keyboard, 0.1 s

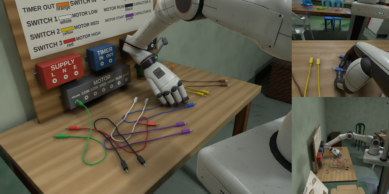R 129 499 878, 44 88 18, 39 0 -92, 0, tips 25 49 154, 26 80 157, 9 62 105, -14 57 94, -30 55 85. Base. Camera 497, -2 48 88, 100 4 0

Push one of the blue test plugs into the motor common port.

> thumb 1 8 -4 index 2 -7 -4 middle 1 0 -4 ring 0 1 -3 little 0 1 -2
